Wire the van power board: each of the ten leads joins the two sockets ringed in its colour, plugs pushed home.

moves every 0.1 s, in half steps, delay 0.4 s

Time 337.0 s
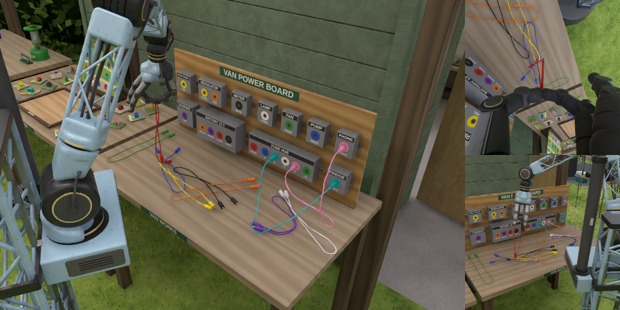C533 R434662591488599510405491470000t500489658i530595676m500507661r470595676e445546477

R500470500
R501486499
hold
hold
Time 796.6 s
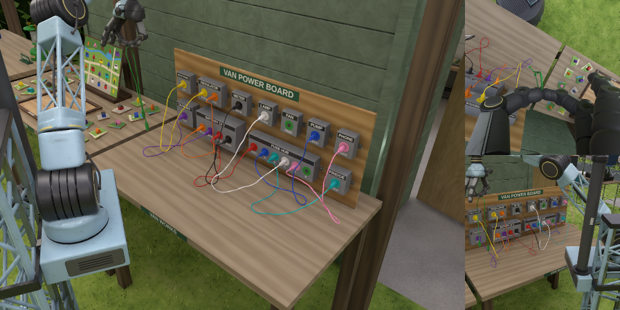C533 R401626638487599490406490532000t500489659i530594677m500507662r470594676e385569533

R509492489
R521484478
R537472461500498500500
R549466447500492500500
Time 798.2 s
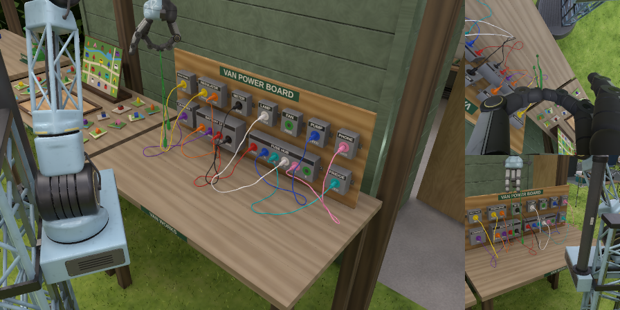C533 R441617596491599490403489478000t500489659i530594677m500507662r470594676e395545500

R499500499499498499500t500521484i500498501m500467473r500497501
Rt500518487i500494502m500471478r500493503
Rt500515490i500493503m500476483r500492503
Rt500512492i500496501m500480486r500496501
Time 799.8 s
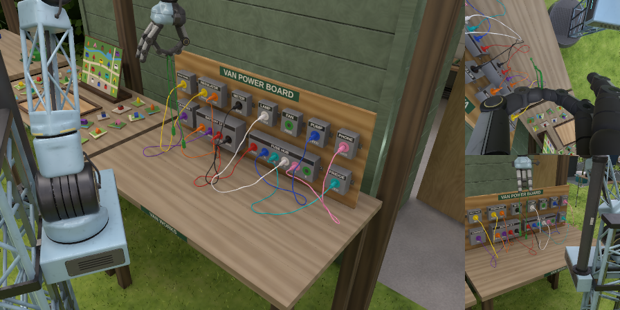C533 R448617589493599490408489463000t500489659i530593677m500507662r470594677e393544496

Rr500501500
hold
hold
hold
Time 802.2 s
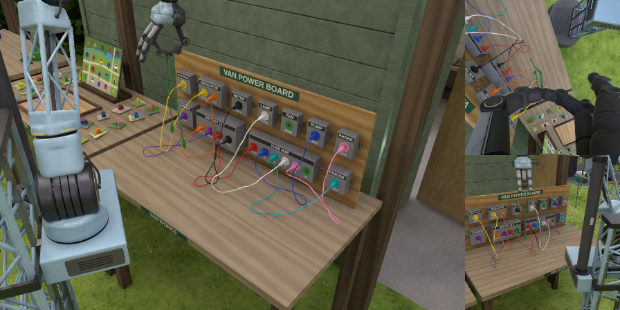C533 R448617589493599490408489463000t500489659i530595676m500507662r470595676e393544496

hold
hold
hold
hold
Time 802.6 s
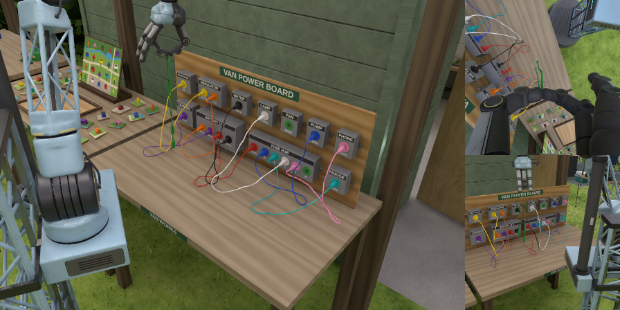C533 R448617589493599490408489463000t500489659i530595676m500507662r470595676e393544496

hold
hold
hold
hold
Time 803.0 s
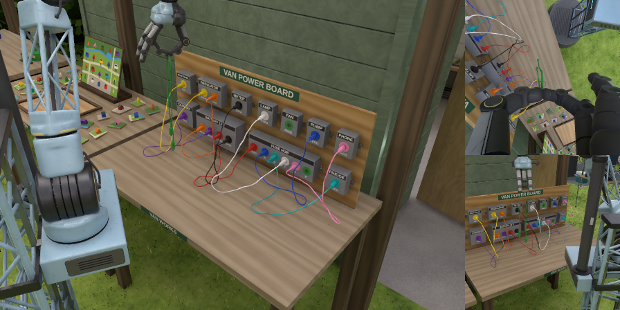C533 R448617589493599490408489463000t500489659i530595676m500507662r470595676e393544496

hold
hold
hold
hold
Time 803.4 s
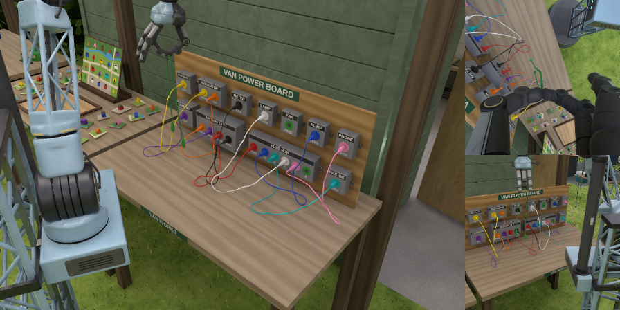C533 R448617589493599490408489463000t500489659i530595676m500507662r470595676e393544496

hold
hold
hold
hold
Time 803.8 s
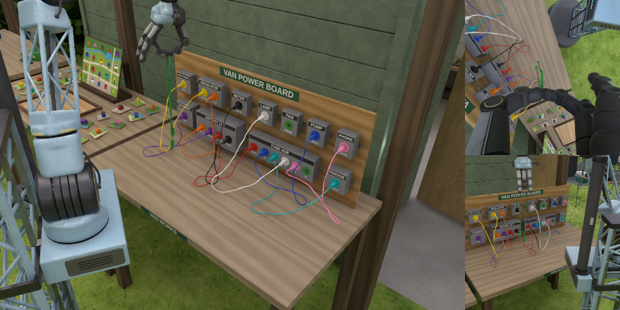C533 R448617589493599490408489463000t500489659i530595676m500507662r470595676e393544496

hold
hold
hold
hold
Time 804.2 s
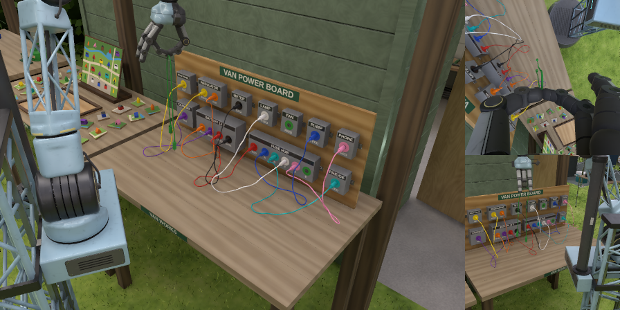C533 R448617589493599490408489463000t500489659i530595676m500507662r470595676e393544496

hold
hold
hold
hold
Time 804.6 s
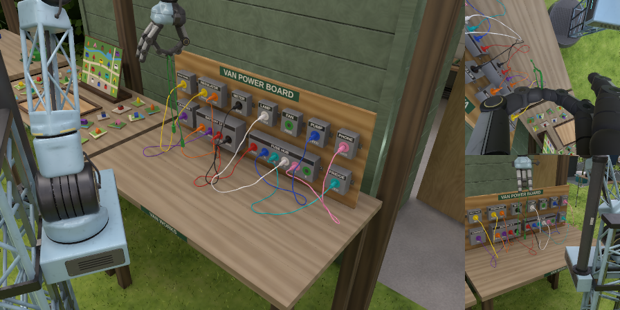C533 R448617589493599490408489463000t500489659i530595676m500507662r470595676e393544496

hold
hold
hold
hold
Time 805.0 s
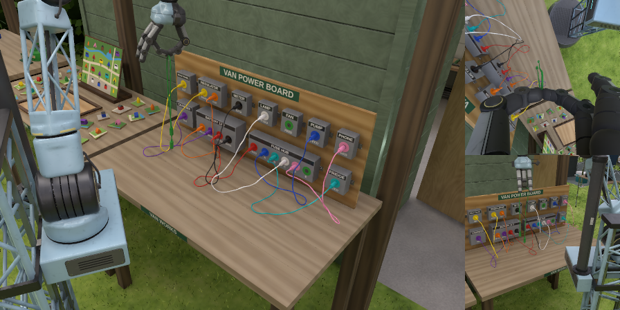C533 R448617589493599490408489463000t500489659i530595676m500507662r470595676e393544496

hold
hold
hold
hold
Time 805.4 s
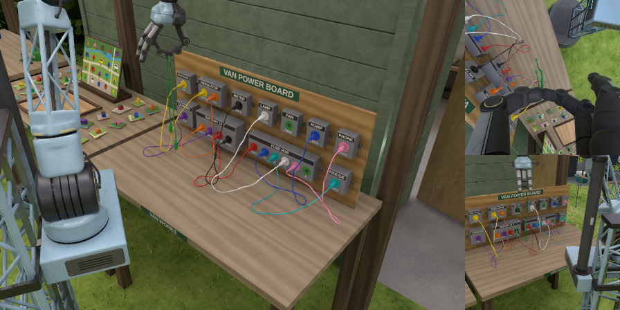C533 R448617589493599490408489463000t500489659i530595676m500507662r470595676e393544496

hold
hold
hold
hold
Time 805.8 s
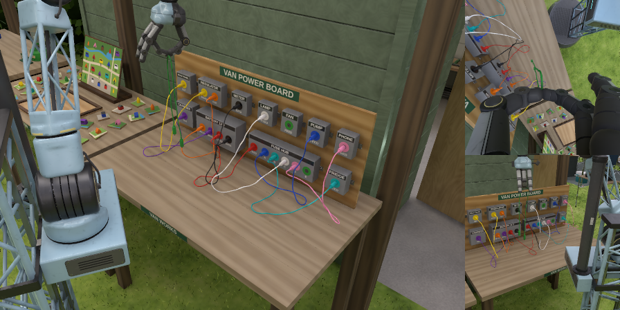C533 R448617589493599490408489463000t500489659i530595676m500507662r470595676e393544496

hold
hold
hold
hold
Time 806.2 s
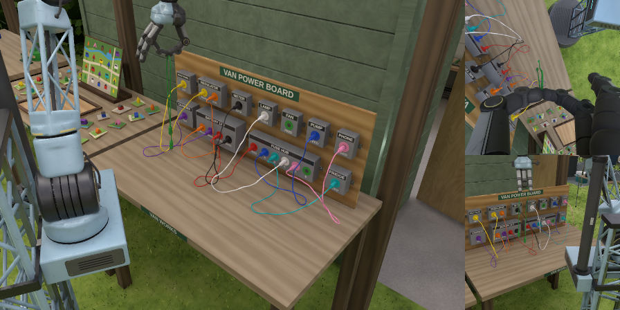C533 R448617589493599490408489463000t500489659i530595676m500507662r470595676e393544496

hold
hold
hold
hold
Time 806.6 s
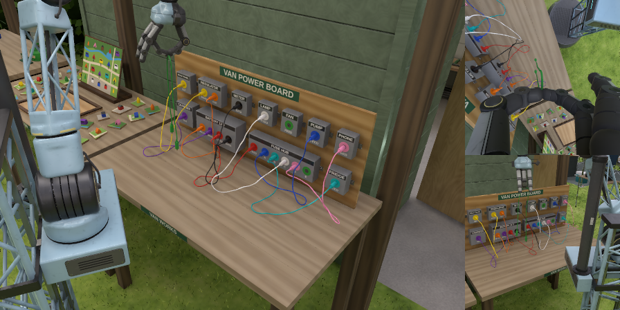C533 R448617589493599490408489463000t500489659i530595676m500507662r470595676e393544496

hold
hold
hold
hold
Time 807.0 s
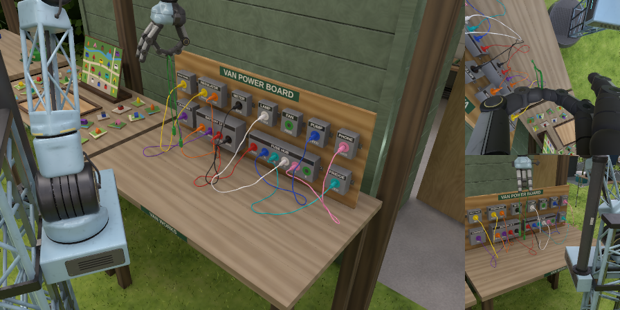C533 R448617589493599490408489463000t500489659i530595676m500507662r470595676e393544496

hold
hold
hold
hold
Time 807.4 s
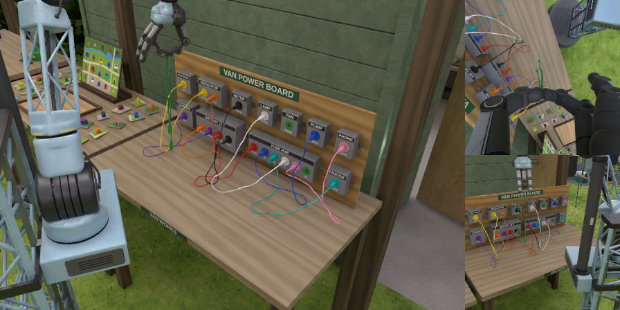C533 R448617589493599490408489463000t500489659i530595676m500507662r470595676e393544496

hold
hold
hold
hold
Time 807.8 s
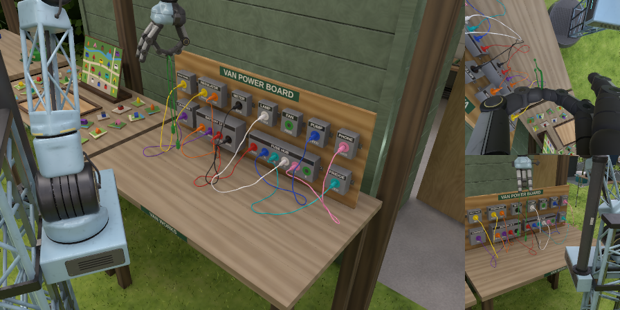C533 R448617589493599490408489463000t500489659i530595676m500507662r470595676e393544496

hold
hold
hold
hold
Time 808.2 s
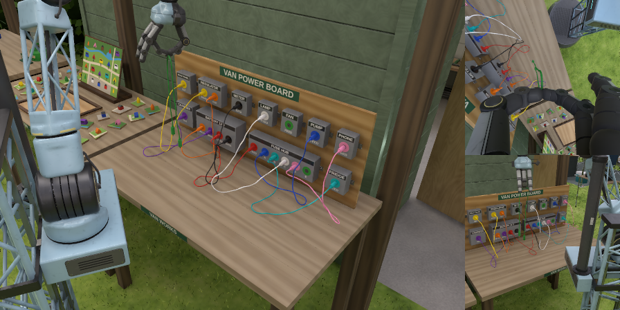C533 R448617589493599490408489463000t500489659i530595676m500507662r470595676e393544496

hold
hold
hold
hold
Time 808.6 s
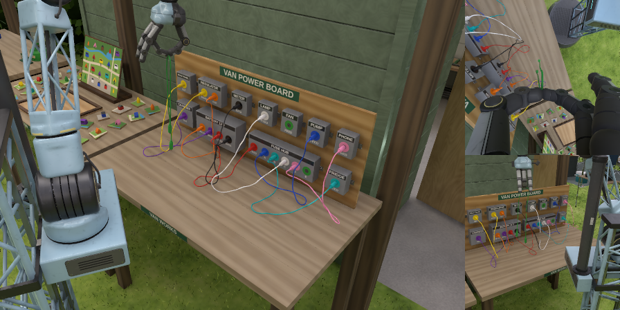C533 R448617589493599490408489463000t500489659i530595676m500507662r470595676e393544496

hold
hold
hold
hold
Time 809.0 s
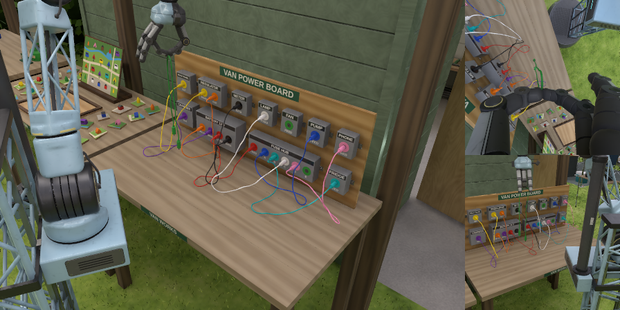C533 R448617589493599490408489463000t500489659i530595676m500507662r470595676e393544496

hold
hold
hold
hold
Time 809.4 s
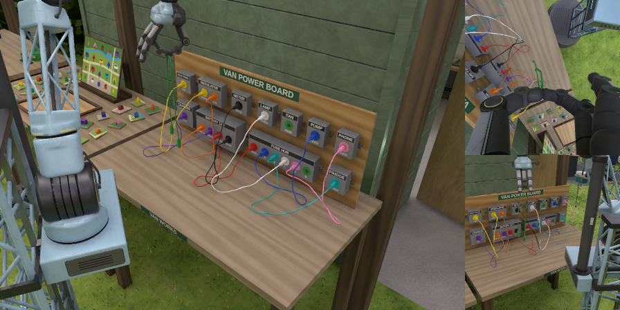C533 R448617589493599490408489463000t500489659i530595676m500507662r470595676e393544496

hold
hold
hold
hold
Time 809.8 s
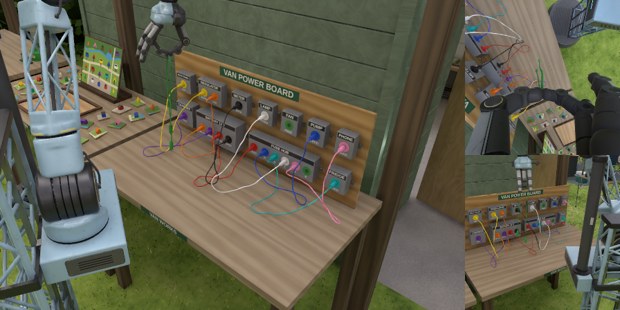C533 R448617589493599490408489463000t500489659i530595676m500507662r470595676e393544496

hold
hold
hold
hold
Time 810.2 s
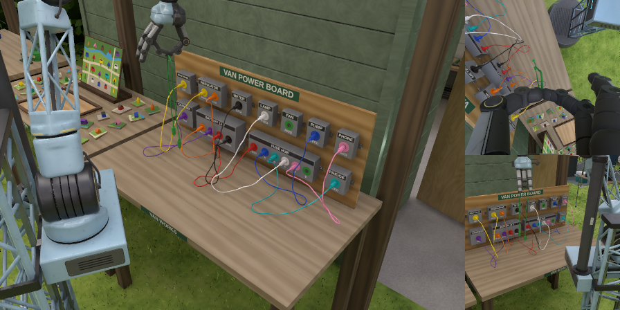C533 R448617589493599490408489463000t500489659i530595676m500507662r470595676e393544496

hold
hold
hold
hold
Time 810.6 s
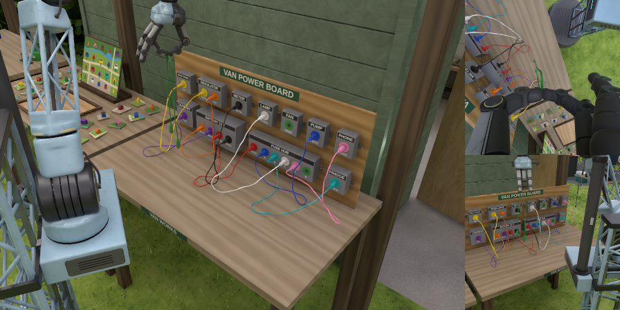C533 R448617589493599490408489463000t500489659i530595676m500507662r470595676e393544496

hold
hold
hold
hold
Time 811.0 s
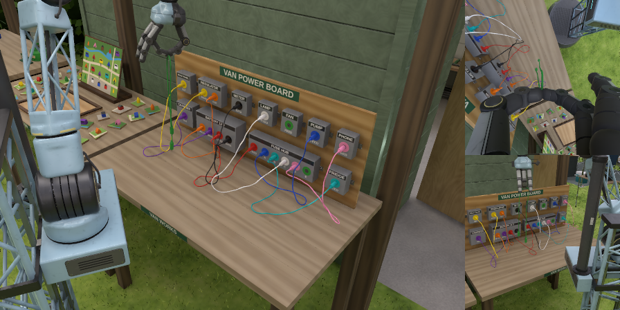C533 R448617589493599490408489463000t500489659i530595676m500507662r470595676e393544496

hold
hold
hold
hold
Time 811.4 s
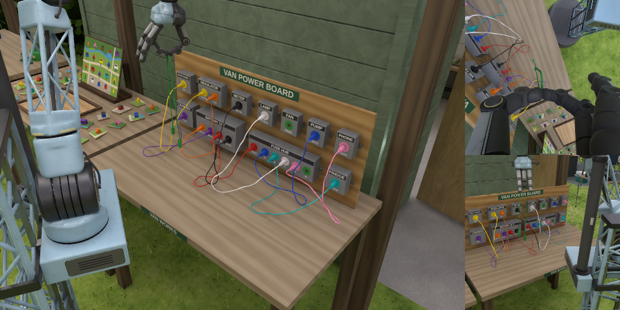C533 R448617589493599490408489463000t500489659i530595676m500507662r470595676e393544496

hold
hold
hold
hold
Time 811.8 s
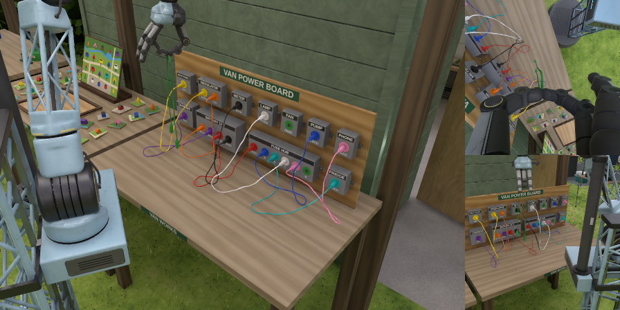C533 R448617589493599490408489463000t500489659i530595676m500507662r470595676e393544496

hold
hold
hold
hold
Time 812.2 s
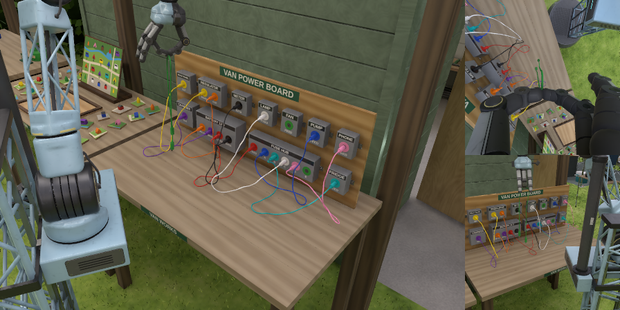C533 R448617589493599490408489463000t500489659i530595676m500507662r470595676e393544496

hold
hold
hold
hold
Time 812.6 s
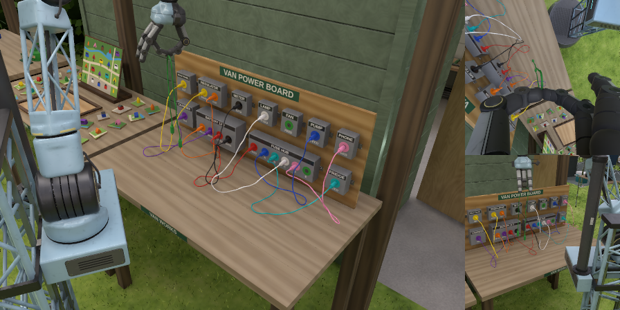C533 R448617589493599490408489463000t500489659i530595676m500507662r470595676e393544496

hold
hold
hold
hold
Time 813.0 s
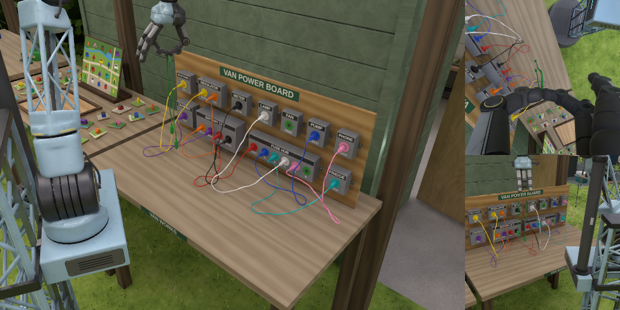C533 R448617589493599490408489463000t500489659i530595676m500507662r470595676e393544496

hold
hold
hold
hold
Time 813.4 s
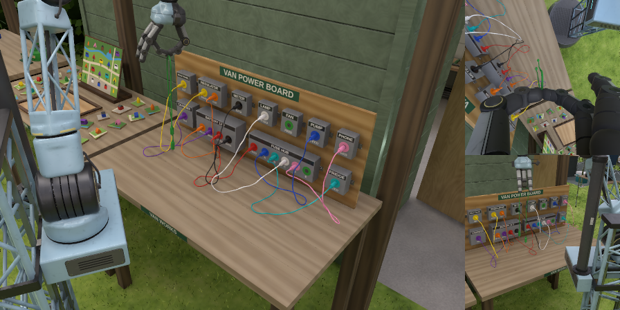C533 R448617589493599490408489463000t500489659i530595676m500507662r470595676e393544496

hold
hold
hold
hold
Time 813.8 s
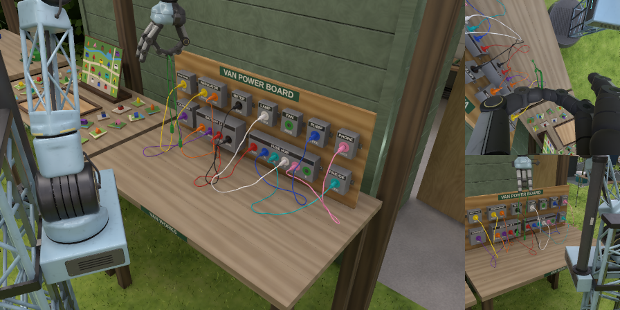C533 R448617589493599490408489463000t500489659i530595676m500507662r470595676e393544496

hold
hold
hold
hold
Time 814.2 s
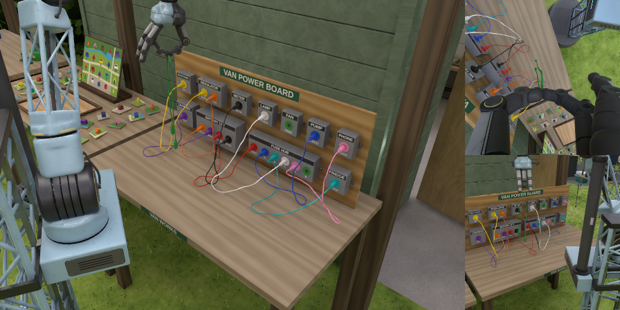C533 R448617589493599490408489463000t500489659i530595676m500507662r470595676e393544496

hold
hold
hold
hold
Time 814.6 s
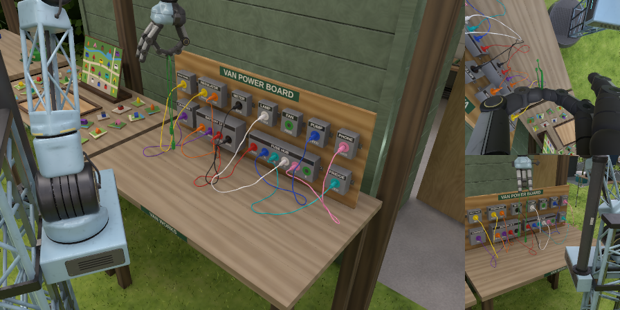C533 R448617589493599490408489463000t500489659i530595676m500507662r470595676e393544496

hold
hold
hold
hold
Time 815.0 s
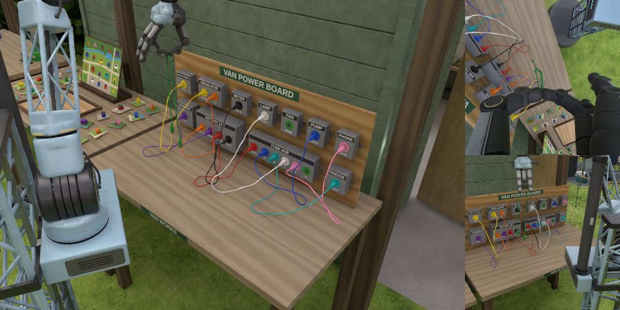C533 R448617589493599490408489463000t500489659i530595676m500507662r470595676e393544496

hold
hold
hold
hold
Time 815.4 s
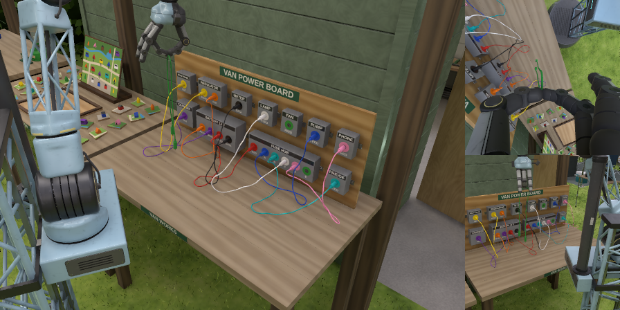C533 R448617589493599490408489463000t500489659i530595676m500507662r470595676e393544496

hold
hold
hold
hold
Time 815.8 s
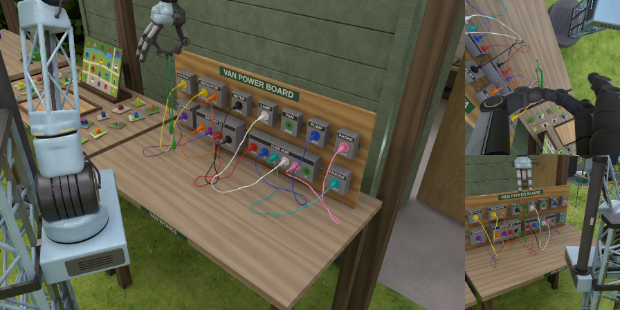C533 R448617589493599490408489463000t500489659i530595676m500507662r470595676e393544496

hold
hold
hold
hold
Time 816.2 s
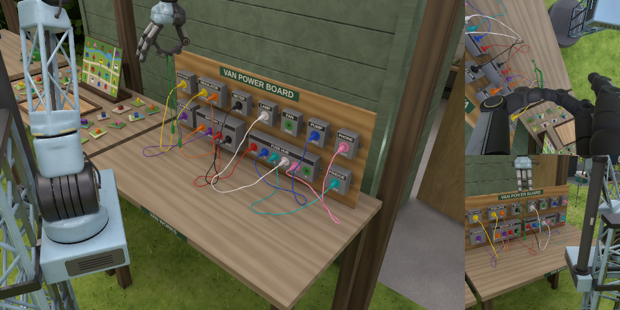C533 R448617589493599490408489463000t500489659i530595676m500507662r470595676e393544496

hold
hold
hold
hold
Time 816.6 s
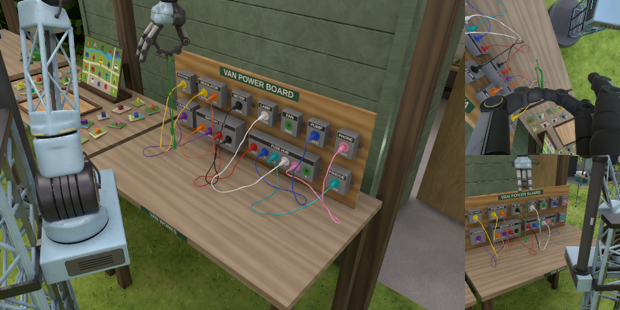C533 R448617589493599490408489463000t500489659i530595676m500507662r470595676e393544496

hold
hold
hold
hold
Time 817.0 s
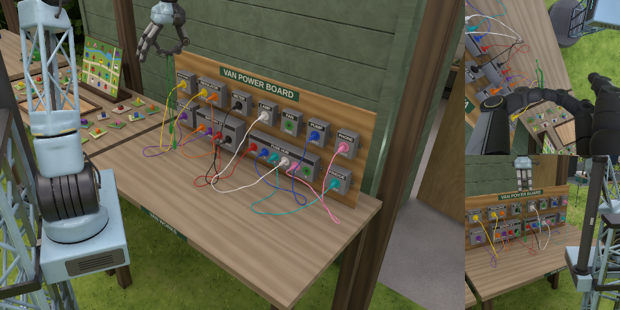C533 R448617589493599490408489463000t500489659i530595676m500507662r470595676e393544496

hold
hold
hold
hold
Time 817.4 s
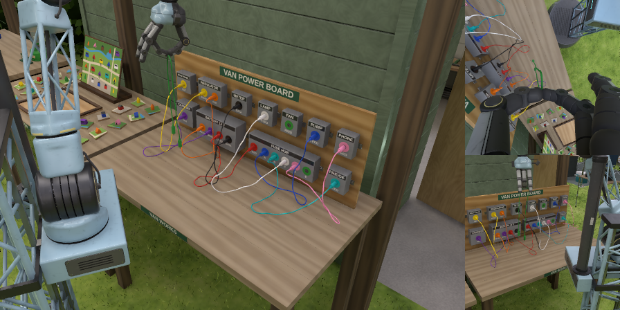C533 R448617589493599490408489463000t500489659i530595676m500507662r470595676e393544496

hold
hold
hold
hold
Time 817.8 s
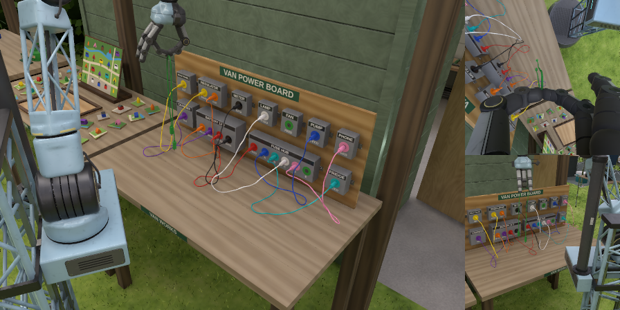C533 R448617589493599490408489463000t500489659i530595676m500507662r470595676e393544496

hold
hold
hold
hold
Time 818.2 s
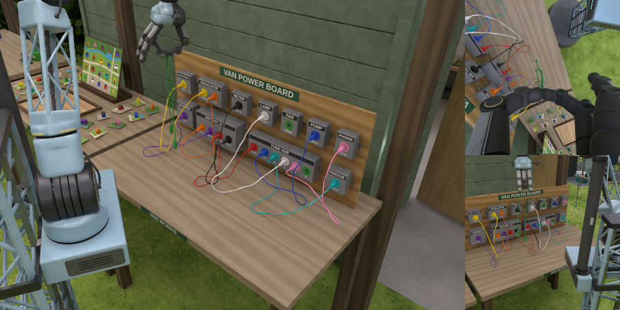C533 R448617589493599490408489463000t500489659i530595676m500507662r470595676e393544496

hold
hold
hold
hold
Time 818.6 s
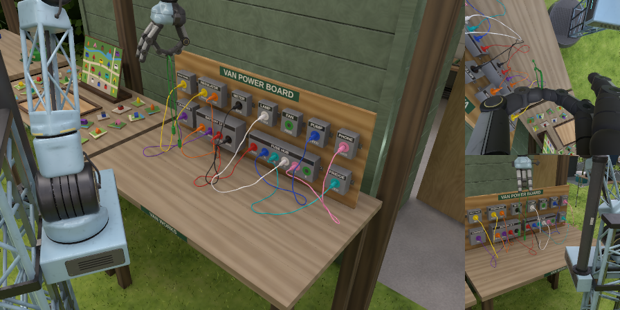C533 R448617589493599490408489463000t500489659i530595676m500507662r470595676e393544496

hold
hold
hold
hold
